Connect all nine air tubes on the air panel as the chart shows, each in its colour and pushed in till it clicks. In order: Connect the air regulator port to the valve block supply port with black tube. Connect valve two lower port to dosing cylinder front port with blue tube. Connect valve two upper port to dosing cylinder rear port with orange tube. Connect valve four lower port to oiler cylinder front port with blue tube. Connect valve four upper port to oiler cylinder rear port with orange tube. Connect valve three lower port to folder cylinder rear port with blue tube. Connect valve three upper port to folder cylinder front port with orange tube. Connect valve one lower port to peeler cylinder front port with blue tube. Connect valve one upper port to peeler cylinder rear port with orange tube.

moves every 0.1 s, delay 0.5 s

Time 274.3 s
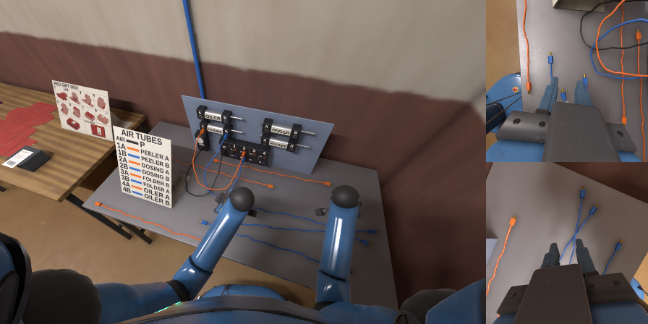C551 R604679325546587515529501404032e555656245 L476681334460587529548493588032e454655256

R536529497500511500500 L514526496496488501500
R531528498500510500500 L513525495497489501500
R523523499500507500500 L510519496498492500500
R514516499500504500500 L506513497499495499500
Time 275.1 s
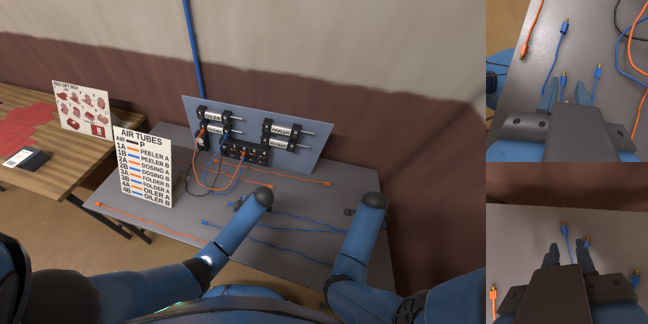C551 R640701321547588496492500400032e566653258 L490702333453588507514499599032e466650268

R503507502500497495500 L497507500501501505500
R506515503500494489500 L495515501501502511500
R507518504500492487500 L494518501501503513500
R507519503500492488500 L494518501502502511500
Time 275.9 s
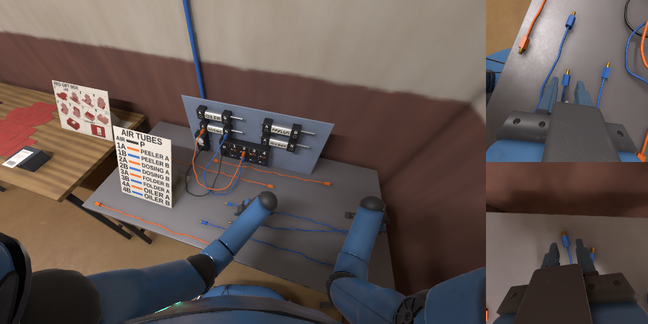C551 R645709321554584497493500400032e567653259 L491709332446584506511500599032e469649270

R500507500 L499507500
hold
hold
R500500500500500500468 L500500499501500500468
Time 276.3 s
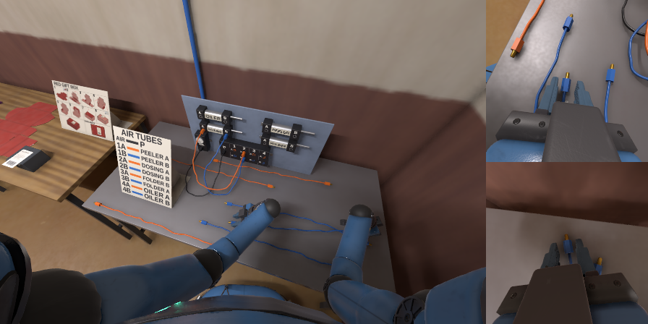C551 R648716322564577501502500400032e566653258 L489716332437577508513500599032e473647273

R500500500
hold
hold
hold
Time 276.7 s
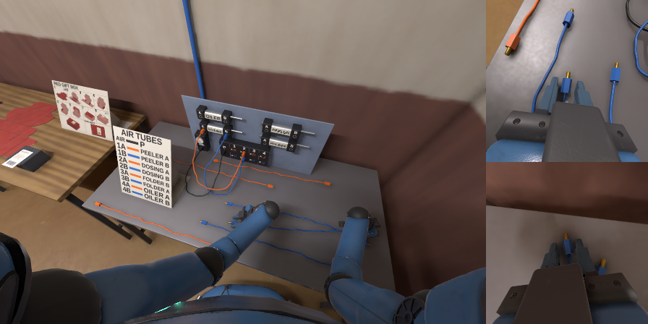C551 R648720322564576502502500400032e566653258 L488720332436576508513500599032e474646274

L500499500
hold
hold
hold
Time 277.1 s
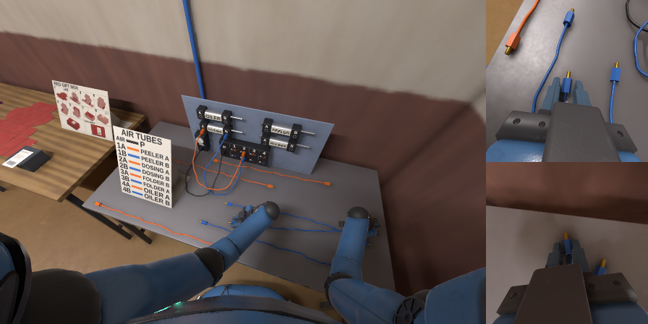C551 R648720322564576502502500400017e566653259 L488720332436576509513499599020e474646273

R500489500 L500489500
R499477500 L500477500500501500500
R497468500500498500500 L499466500500503500500
R495464500500496500500 L499459501500506500500
R493466500500494500500 L499459502501510499500
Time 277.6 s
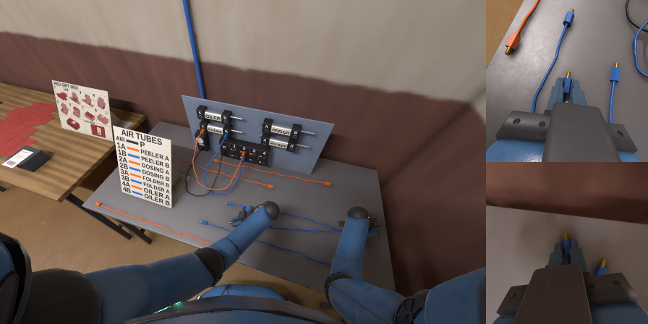C551 R648720322565576502502500400016e566653259 L488720332436576509513500599016e474646273

R491470501500492500500 L500461503502513499500
R490473502500492500500 L500462504504515499500
R490472502500492500500 L501461505505516498500
R488471502500490500500 L501459505504517499500
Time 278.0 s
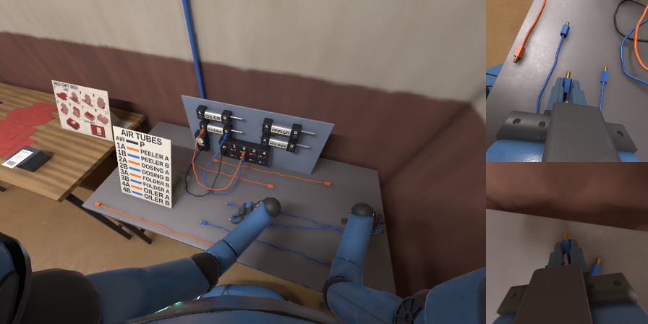C551 R647709322564577503505500400016e565654256 L488708332437577511517499599016e471648270

R485470502500489500500 L500457505503518501500
R481471502500489500500 L499457504503518502500
R477471503500488500500 L500458504502517503500
R473473503500487500500 L500461505501517503500
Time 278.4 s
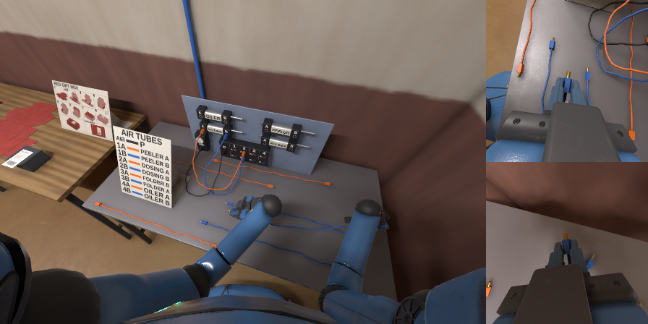C551 R643696323563577511516500401016e561655251 L488691334443578527536494593016e465652264

R469475503500487500500 L500464505500517503500
R465477503500486500500 L499467505499517504500
R463479503500485500500 L499470505498517504500
R461481503500486500500 L499474505498518503500
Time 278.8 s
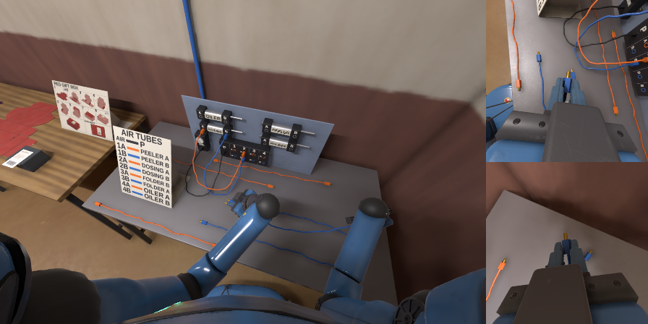C551 R635683324561577522533500406016e558655247 L488672336453576545560491579016e461653259

R459484503500486500500 L499477504497518502500
R458486503500486500500 L499480504497517501500
R457487503500486500500 L500482504498517501500
R455489503500487501500 L500484504499517501500
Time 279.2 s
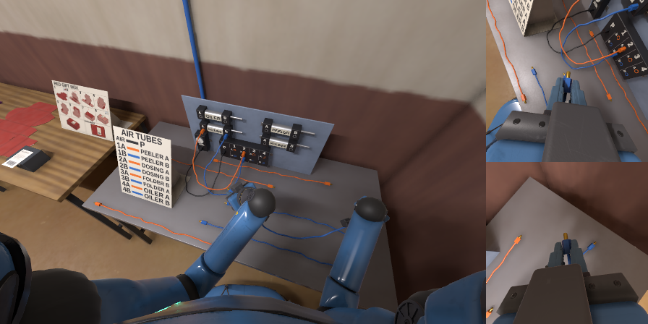C551 R621671325555576534552500415016e554656241 L488657338462574555579495561016e460654258

R454491503500487501500 L499486504500517500500
R452492503500487501500 L499487504500517500500
R449492503500488501500 L499488504500517500500
R447494503500488500500 L499490505500516500500
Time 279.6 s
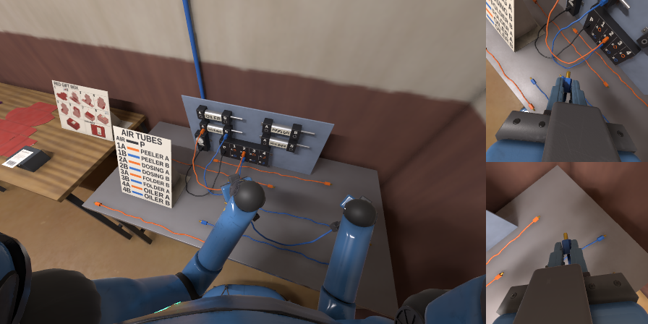C551 R605665326548576544567500426016e551656234 L488648340475576560592499540016e460653260

R446495503500488500500 L499493505500516500500
R447497503500489501500 L499494504500515500500
R447497503500490501500 L499495504500514500500
R448498502500491501500 L499496504500513500500
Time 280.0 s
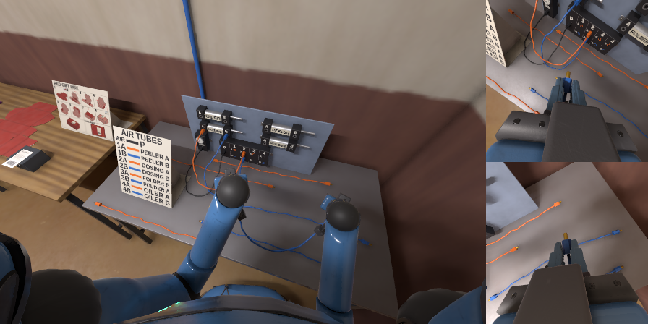C551 R582660328537576553582500443016e552655228 L488641342493576564599500511016e458654260

R452499502500492501500 L498498503500512500500
R463500502500493501500 L499499502500509500500
R474500502500495500500 L499499502500506500500
R487501501
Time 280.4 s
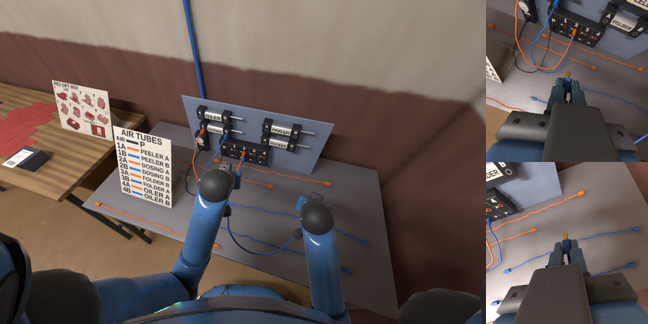C551 R558658328527576559591500458016e556655227 L487637344508576564599500487016e456654261

R496501500
hold
hold
hold
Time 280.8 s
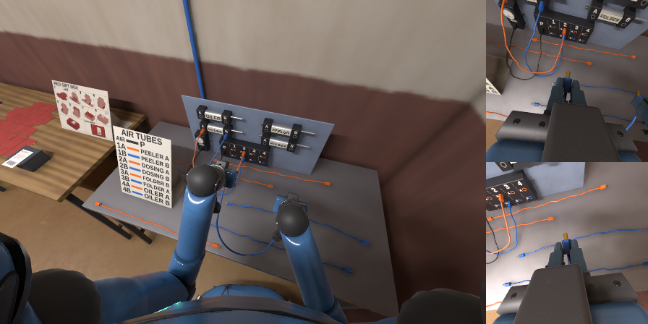C551 R541657329521576561595500468016e557655232 L487637345518576562596500472016e455653263

B502502500
B508505500
B516510500
R499500503499500500500 B523515500
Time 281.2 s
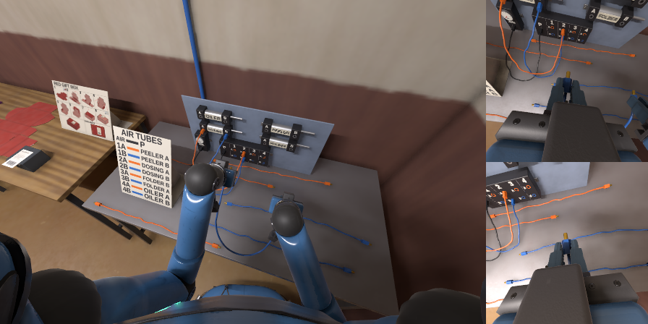C551 R537657329520576562595500470016e557655233 L487636345519576562595500470016e454653263

R498501504 B528519499
L498502503 B532521499
B535523500
B536524500
B535524499
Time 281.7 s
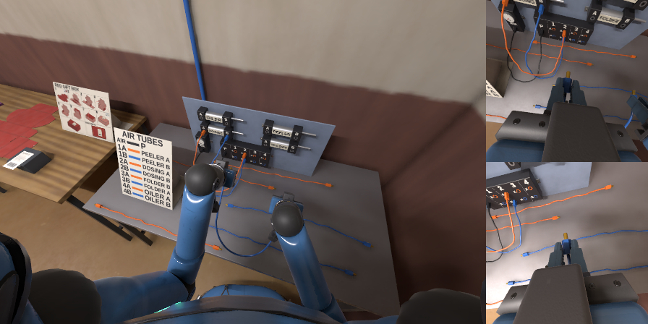C551 R537657330519576562595500470016e556656235 L486636346519576562595501470016e453654265

B534523499
B531520500
B526517500
B519513500
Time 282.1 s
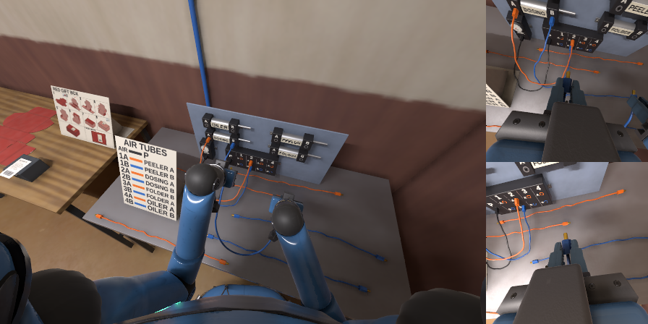C551 R538657329520577561595500470016e557655233 L487637345519576562595500470016e454653263

L502498497500500500500 B512508500
B505503500
hold
hold
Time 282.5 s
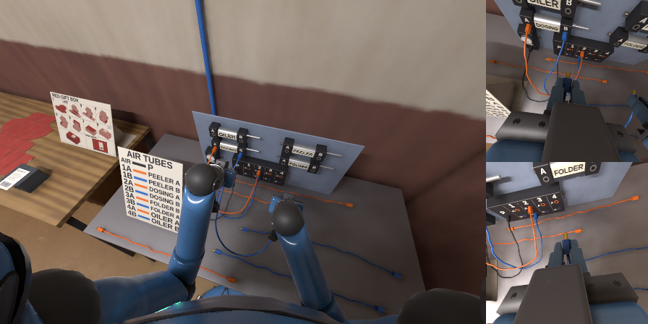C551 R538657329520577561595500470016e557655233 L487637345519576562595500470016e455653262

hold
hold
hold
R500508506 L502501505
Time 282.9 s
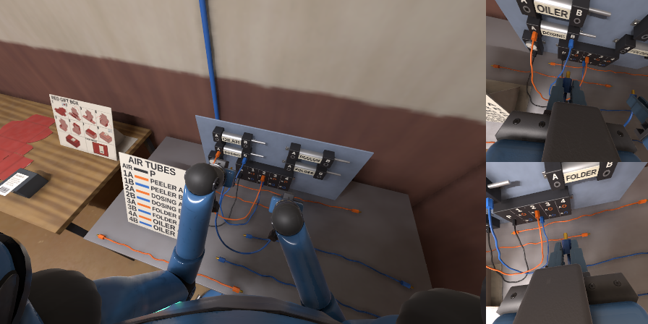C552 R538657329520577561595500470016e557655233 L487637345520577561595500470016e455653262

R502517511 L505502510
R503526516 L508503514
R503534520 L509504518
R502539521 L509506519
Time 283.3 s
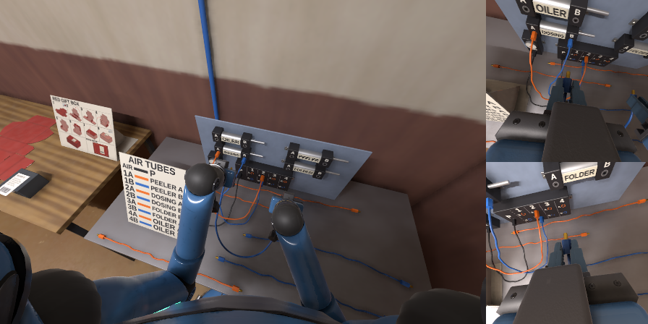C551 R537657329519576561595500470016e557655234 L487636345519576562595500470016e454653263

R502542520 L508506519
R502543519 L508505517
R503543518 L507506516
R504543517 L507506517
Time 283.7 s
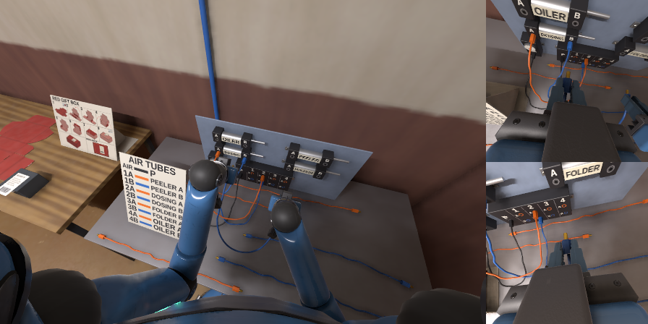C551 R538662333520577561595500470016e557655234 L488637348519577561595500470016e456653266

R504541518 L507506518
R505534521 L507509520
R506527522 L507510522
R506518519 L506509519
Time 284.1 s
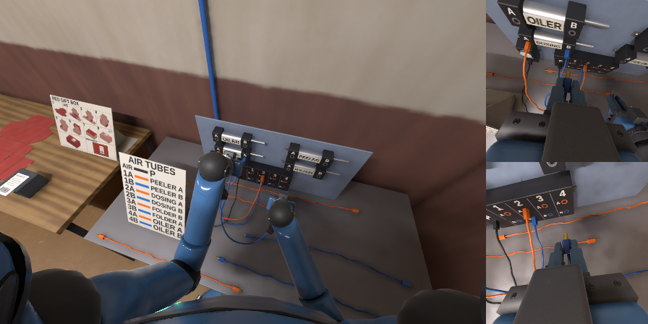C551 R539683343520577561595500470016e556656234 L493640357519577561595500470016e458651270

R505510515 L505507515
R503504508 L503504508
hold
hold
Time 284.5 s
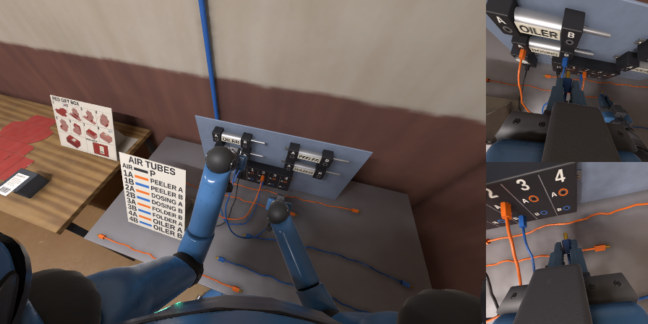C551 R541701352520577561595500470016e554656240 L496644366519577561595500470016e459650274

hold
hold
hold
R504499506 L500499507499500500500
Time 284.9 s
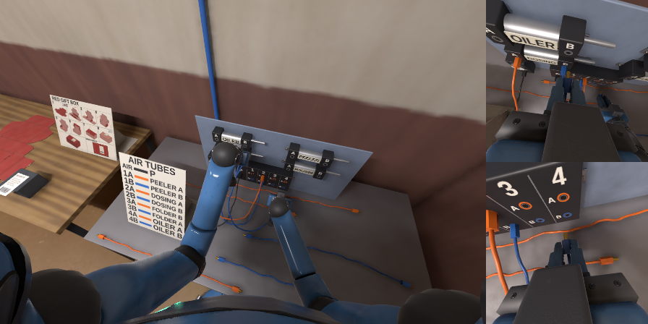C551 R543707358519577561595500470016e552656245 L498647373519577561595500470016e460649277

R509498512 L501498514498501500500
R510498514 L502498516498501501500
R509498513 L502498516498501501500
R506499511 L501498513
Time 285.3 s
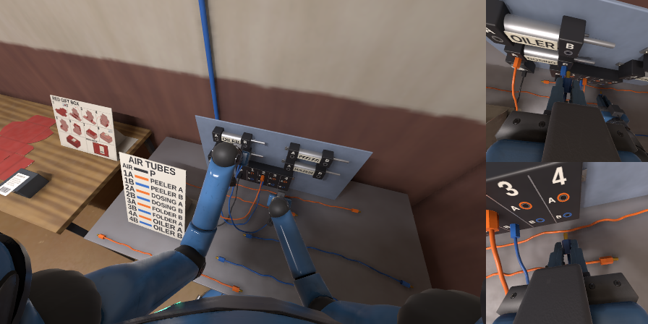C551 R543706358519577561595500470016e552656245 L498647373519576561595500470016e460649277

R503499509 L501499509
R503499508 L502499507
R503499507 L503499506
R502499506500499500500 L502500505
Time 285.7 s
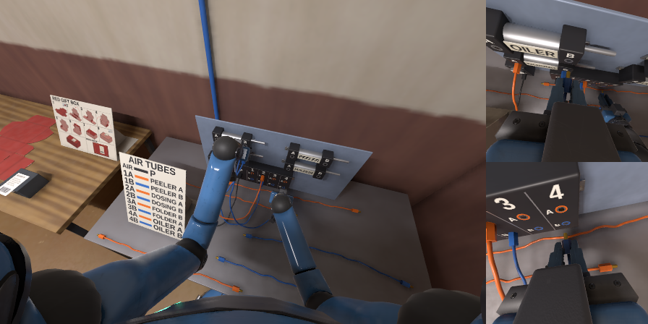C551 R546706362519577561595500470016e552655249 L498647377520578560595500469016e462646282

hold
hold
R500500502
hold
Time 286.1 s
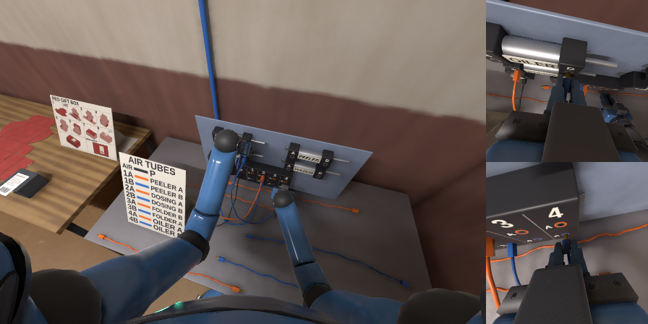C551 R548706366520577561595500469016e551655253 L499647382520579558595500469016e463644286

R501500504 L501501505
R502500507501500499500 L502501508501500500500
R502501510502500499500 L503502509502500499500
R503502512503500499500 L503502511503500499500
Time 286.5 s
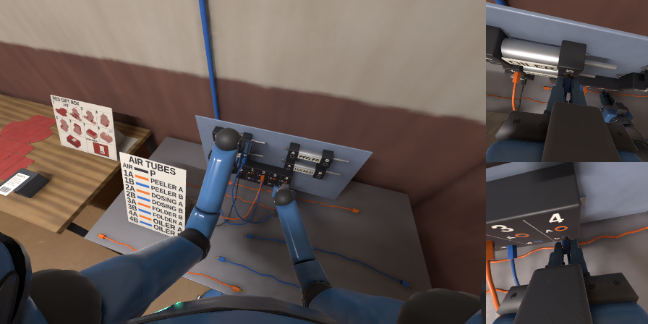C551 R549706368519577561596500470016e551655254 L500646383520579558595500468016e463644287

R504502514503500500500 L504503513
R504502514503500500500 L504503514502499499500
R503502513 L504503512502499499500
hold
L503503511
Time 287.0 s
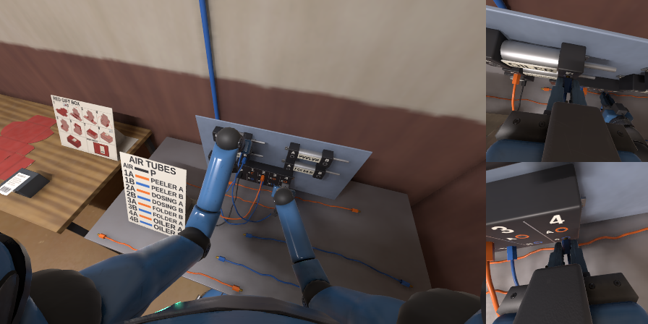C551 R549706370520577561595499470016e551655256 L500646385520578559595500468016e463643289

hold
hold
R502501509501500500500 L502502507500500500500
R500500504499500500500 L501500503498500501500
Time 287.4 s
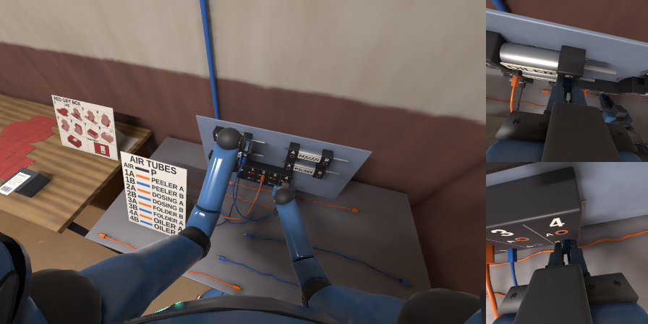C551 R550706372520576562595500470016e552654258 L501647388520577561595500469016e464643290

R499499501499500500500 L500500500
R499499499 L499500499
L499500499
L500500499
hold
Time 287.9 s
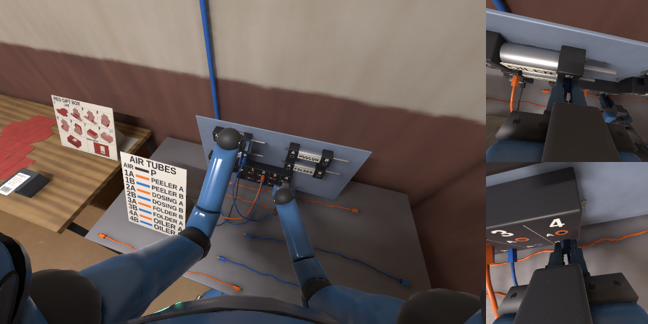C551 R550706370520576562595500470016e551654257 L501646386520578560595500469016e464643289

hold
R499499499500500500511 L499500498499500500511
L499500498
hold
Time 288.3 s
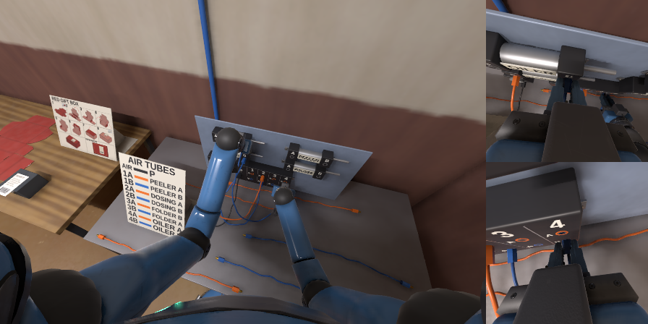C551 R549706369520577561595499470016e551654255 L500646385520578559595500469016e463643287

hold
hold
hold
R500499497 L500498498
R497494489 L497493490
